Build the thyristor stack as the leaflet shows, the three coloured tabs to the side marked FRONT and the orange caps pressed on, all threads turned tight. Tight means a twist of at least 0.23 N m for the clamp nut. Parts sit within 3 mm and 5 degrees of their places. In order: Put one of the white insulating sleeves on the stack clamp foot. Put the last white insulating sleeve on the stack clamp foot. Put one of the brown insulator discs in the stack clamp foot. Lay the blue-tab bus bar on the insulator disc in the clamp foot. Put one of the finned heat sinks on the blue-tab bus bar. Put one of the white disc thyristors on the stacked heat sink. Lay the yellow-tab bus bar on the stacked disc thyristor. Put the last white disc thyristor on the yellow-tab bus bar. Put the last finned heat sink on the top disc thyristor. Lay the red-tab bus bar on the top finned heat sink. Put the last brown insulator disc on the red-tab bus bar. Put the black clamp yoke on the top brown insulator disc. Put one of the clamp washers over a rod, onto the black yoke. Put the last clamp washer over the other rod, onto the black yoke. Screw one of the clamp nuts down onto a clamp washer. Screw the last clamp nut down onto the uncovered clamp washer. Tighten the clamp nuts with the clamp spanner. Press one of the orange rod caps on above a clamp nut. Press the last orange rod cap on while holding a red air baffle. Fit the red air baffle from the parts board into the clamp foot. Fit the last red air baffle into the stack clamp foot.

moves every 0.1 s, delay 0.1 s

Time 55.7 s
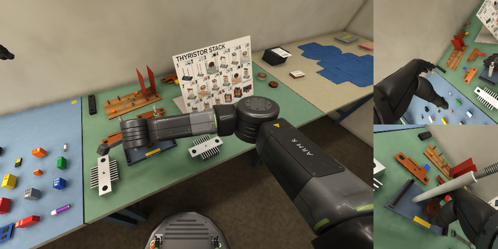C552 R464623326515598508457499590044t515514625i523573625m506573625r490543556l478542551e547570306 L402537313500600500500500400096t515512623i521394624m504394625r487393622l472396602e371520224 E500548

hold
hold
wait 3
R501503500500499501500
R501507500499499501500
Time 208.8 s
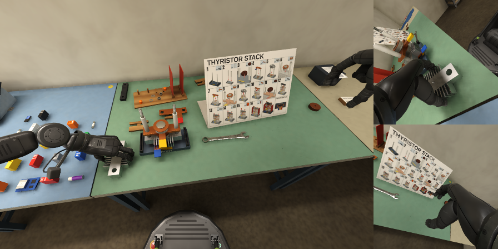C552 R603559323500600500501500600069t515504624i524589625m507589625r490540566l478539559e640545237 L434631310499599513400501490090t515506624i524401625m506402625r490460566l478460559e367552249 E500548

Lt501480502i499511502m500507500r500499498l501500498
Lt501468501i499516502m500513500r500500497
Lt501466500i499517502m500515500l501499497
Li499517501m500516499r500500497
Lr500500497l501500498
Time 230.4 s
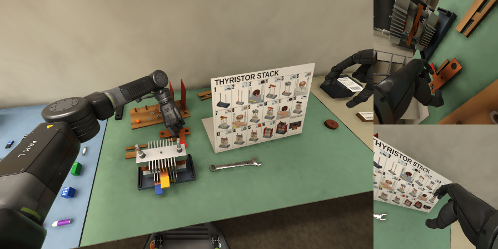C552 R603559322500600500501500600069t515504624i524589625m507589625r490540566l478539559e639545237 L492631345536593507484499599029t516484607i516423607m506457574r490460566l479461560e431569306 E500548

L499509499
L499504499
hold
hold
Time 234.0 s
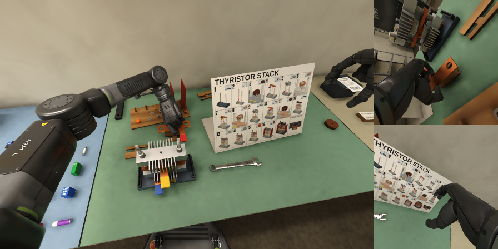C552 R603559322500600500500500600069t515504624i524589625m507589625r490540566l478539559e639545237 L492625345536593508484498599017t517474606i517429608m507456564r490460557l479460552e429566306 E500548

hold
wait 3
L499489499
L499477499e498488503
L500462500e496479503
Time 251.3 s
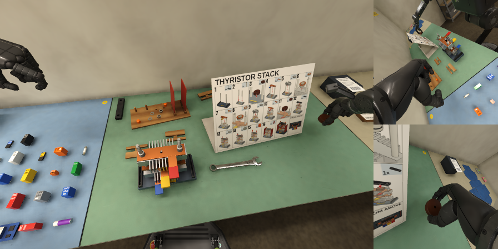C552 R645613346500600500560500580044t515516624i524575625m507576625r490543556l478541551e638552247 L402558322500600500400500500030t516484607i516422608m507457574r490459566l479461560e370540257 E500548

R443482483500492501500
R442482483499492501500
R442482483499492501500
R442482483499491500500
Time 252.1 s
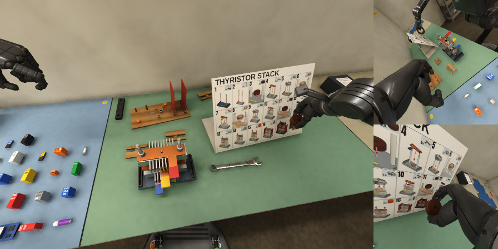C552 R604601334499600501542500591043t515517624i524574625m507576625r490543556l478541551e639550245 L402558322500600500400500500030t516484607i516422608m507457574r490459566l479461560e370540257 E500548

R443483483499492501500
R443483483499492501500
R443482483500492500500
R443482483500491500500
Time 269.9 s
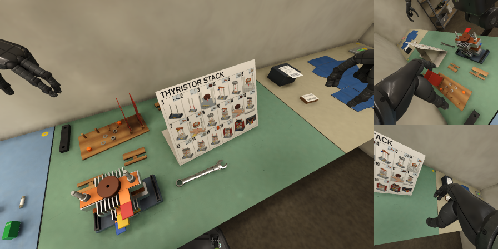C552 R604558322500600500500500600062t515508624i523585625m506585626r490541566l479539559e640544237 L403558323500600500400500500096t515512623i524394624m506394625r490459566l479461560e370538256 E500548

L487516505500496500500t500485501i500515501m500512500
L478528509500493500500t500486500m500512500
L472537511500491500500t500488500i500510500m500512500
L468543512500489500500t500487500i500512500m500512500
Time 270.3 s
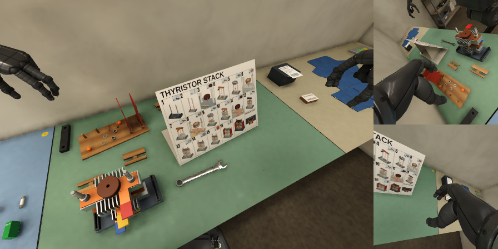C552 R604558322500600500500500600062t515508624i523585625m506585626r490541566l479539559e640544237 L398564324500600500400500496077t515498624i524408625m506404625r490459566l479461560e370540255 E500548

L466544513500489500500t500492500i500512500m500512500
L465545514500488500500t500494500i500505500m500512500
L466545514500489501500t500496500i500504500m500505500
L466545513501489501500t500501500i500501500m500501500
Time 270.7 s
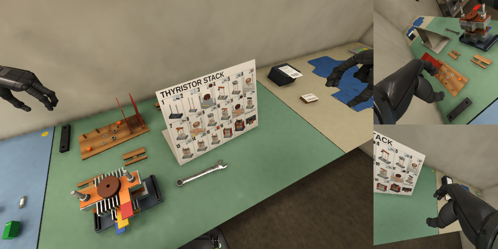C552 R604558322500600500500500600062t515508624i523585625m506585626r490541566l479539559e640544237 L386580329501600500402501481053t515487624i524420625m506418625r490459566l479461560e369544254 E500548

L467545513501489501500t500493499i500506499m500502499r500500499l500500499e502507508
L469548512501489500500t500499500i500501500m500502500r500501500l501500500e503508511
L474549511500491500500t500494500i500503500m500504500r500500499l500500499
L481550508500493501500t500501500i500499500m500501500r500500501l500500501
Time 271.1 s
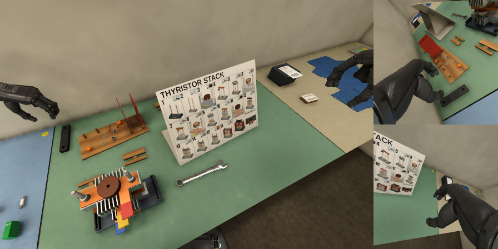C552 R604558322500600500500500600062t515508624i523585625m506585626r490541566l479539559e640544237 L372601335500600500406500466045t515483624i524424625m506422625r490460566l479461559e371549259 E500548

L487547506500495501500t500501500
L493540503m500499500
L497531501
L499521500r500500499
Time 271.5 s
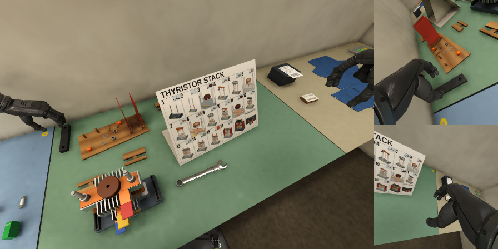C552 R604558322500600500500500600062t515508624i523585625m506585626r490541566l479539559e640544237 L367617337500600500408500461045t515483624i524423625m506423625r490460567l478461560e372554262 E500548

L500513500501499500500
L501506500
hold
hold
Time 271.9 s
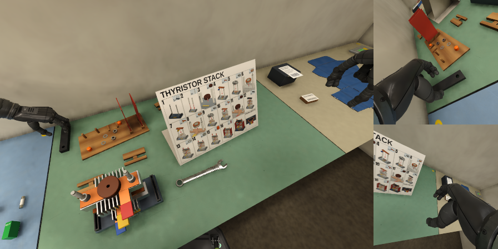C552 R604558322500600500500500600062t515508624i523585625m506585626r490541566l479539559e640544237 L367623337500600500409500460046t515483624i524423625m506423625r490460566l478461560e373556263 E500548

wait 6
L501499500
hold
hold
hold
L500508500
L500516500500501500500
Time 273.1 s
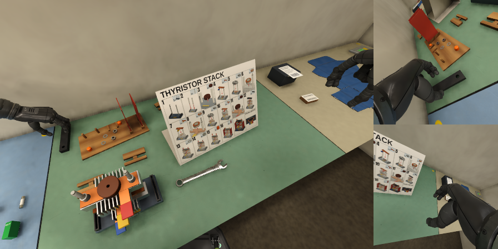C552 R604558322500600500500500600062t515508624i523585625m506585626r490541566l479539559e640544237 L367624337500600500409500460046t515483624i524423625m506423625r490460566l478461560e373557263 E500548

L501522499
L501520499
L501516499
L500511500
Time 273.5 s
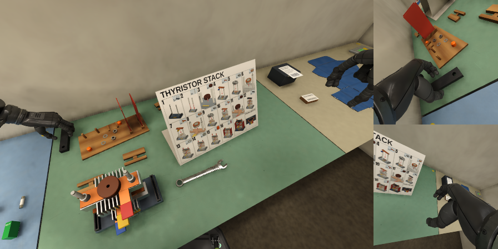C552 R604558322500600500500500600062t515508624i523585625m506585626r490541566l479539559e640544237 L367632337500600500408500460046t515483624i524423625m506423625r490460566l478461560e375560265 E500548

L500506500
hold
hold
Lt500497500i500502500m500502500
Lt500495500i500504500m500505500
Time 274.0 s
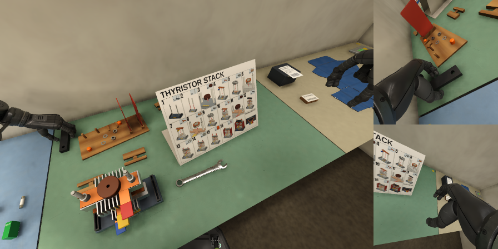C552 R604558322500600500500500600062t515508624i523585625m506585626r490541566l479539559e640544237 L367633337500600500408500460046t515483624i524423625m506423625r490460566l478461560e375561266 E500548

Li500504500
Lt500496500i500504500m500504500
Lt500497500i500504500m500504500
Lt500497500i500504500m500504500
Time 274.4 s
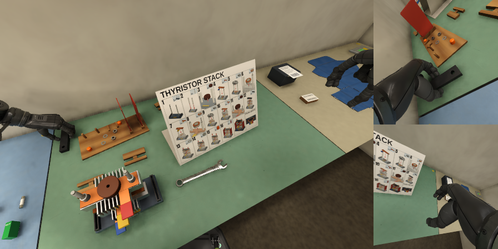C552 R604558322500600500500500600062t515508624i523585625m506585626r490541566l479539559e640544237 L367633337500600500408500460035t515478624i524428625m506428625r490460566l478461560e375561266 E500548

Lt500497500i500504500m500504500
Lt500497500i500504500m500504500
Lt500497500i500504500m500504500
Lt500496500i500499500m501500500
Lt500496499i500502499m500502499l500500499
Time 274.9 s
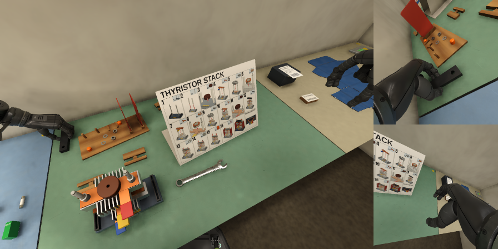C552 R604558322500600500500500600062t515508624i523585625m506585626r490541566l479539559e640544237 L367633337500600500408500460028t515475624i524432625m506433625r490460566l478461560e375561266 E500548

Lt501485496i499507498m500507497r500500498l501500498
Lt502476492i498513497m499513495r500500497l501500497
Lt502474491i498514496m499514495
Lt503474491i498514496m499514495r500500497l501500497
Lr500500497
L500498500t503474491l501499497
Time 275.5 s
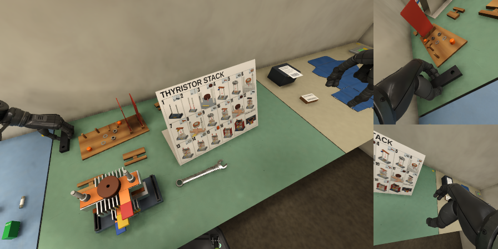C552 R604558322500600500500500600062t515508624i523585625m506585626r490541566l479539559e640544237 L367633337500600500408500460025t515473624i523434625m506434625r490460562l479461556e375561266 E500548

L500492500r500500497
L500485500e497490497
L501476500r500499497l500500498
L501472499
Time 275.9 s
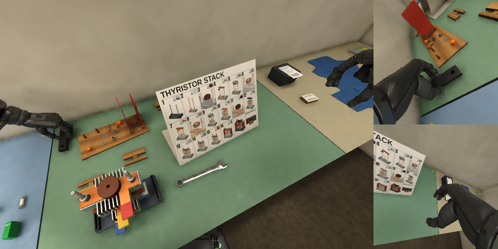C552 R604558322500600500500500600062t515508624i523585625m506585626r490541566l479539559e640544236 L367631337500600500408500461025t515473624i523434625m506434625r490460559l479460554e375560265 E500548

L501473499
L501479500r499499498l500499499
L500487500
hold
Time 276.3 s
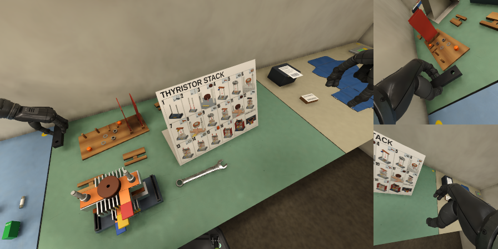C552 R604558322500600500500500600062t515508624i523585625m506585626r490541566l479539559e640544237 L367622337500600500408500460025t515473624i523434625m506434625r490459557l479459552e373556263 E500548

Lr500498499l500499499
hold
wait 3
B497501500
B488502500
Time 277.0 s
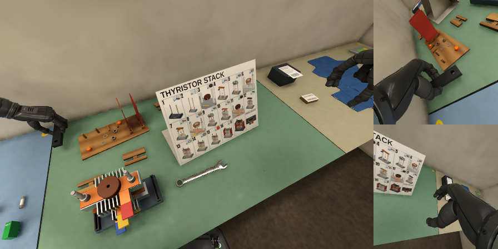C552 R604558322500600500500500600062t515508624i523585625m506585626r490541566l479539559e640544237 L367622337500600500408500460025t515473624i523434625m506434625r490457556l478458551e373556263 E500548

B475505500
B462507499
B450509499
B442511499
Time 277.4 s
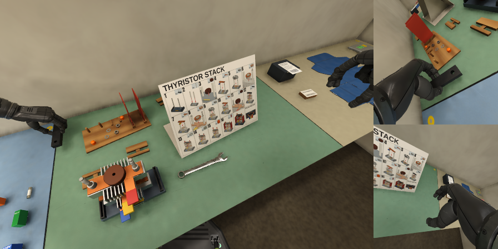C552 R604558321500600500500500600062t515508624i523585625m506585626r490541566l479539559e640544237 L367622336500600500408500460025t515473624i523434625m506434625r490457556l478458551e373555263 E500548

B438512499
B438512499
B441511499
B446510500
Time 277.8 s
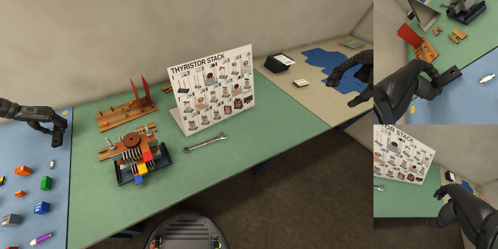C552 R604558322500600500500500600062t515508624i523585625m506585626r490541566l479539559e641544240 L367622337500600500408500460025t515473624i523434625m506434625r490457556l478458551e374556266 E500548

B454509500
B464507500
Lt501474491 B477504499
B491502499
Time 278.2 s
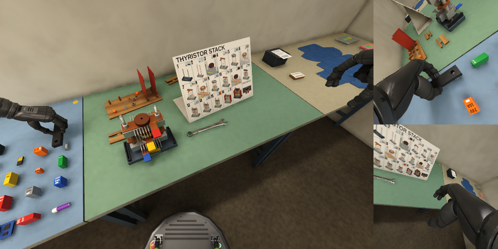C552 R604558322500600501500499600062t515508624i523585625m506585626r490541566l479539559e641545240 L367622338500600501408500460025t515473624i523434625m506434625r490457556l478458551e374556266 E500548

hold
L502499503
hold
hold
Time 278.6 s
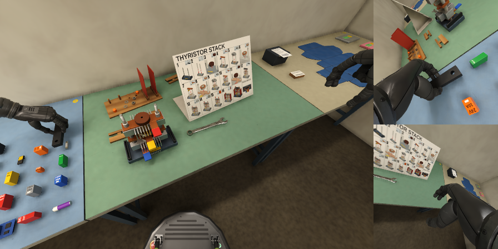C552 R604559322500600500500500600062t515508624i523585625m506585626r490541566l479539559e640544236 L367623337500600500408500460025t514473624i523434625m506434625r490457556l478458551e373556262 E500548

hold
hold
hold
hold
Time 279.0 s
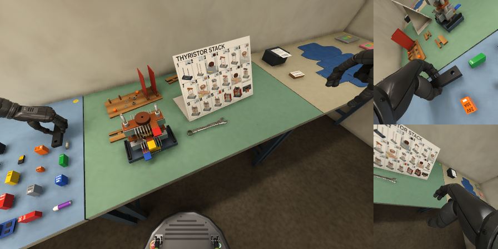C552 R604558322500600500500500600062t515508624i523585625m506585626r490541566l479539559e640544237 L367622337500600500408500460025t514473624i523434625m506434625r490457556l478458551e373556263 E500548

L510493505500496500500
L520487510500492500500
L533480516500486500500
L541476520500482500500
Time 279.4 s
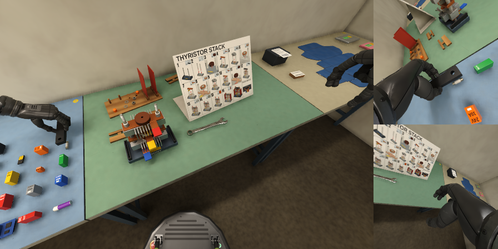C552 R604558322500600500500500600062t515508624i523585625m506585626r490541566l479539559e640544237 L372620339500600500411500455025t514473624i523434625m506434625r490457556l478458551e373555261 E500548

L547473523500479500500
L549471524500479500500
L549471521500479499500
L550472519500478499500e501487503
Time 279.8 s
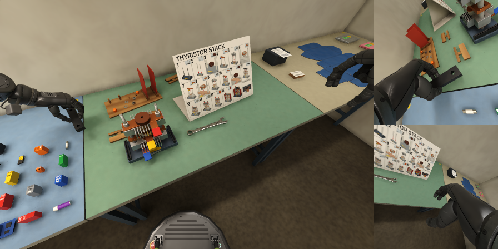C552 R604558322500600500500500600062t515508624i523585625m506585626r490541566l479539559e640544237 L391610349500600499428499430025t514473624i523434625m506434625r490457556l478458551e371551258 E500548

L549472515500478499500e501486503
L548472513501478499500e503485508
L548472508500478499500t503474491
L549471505500478499500
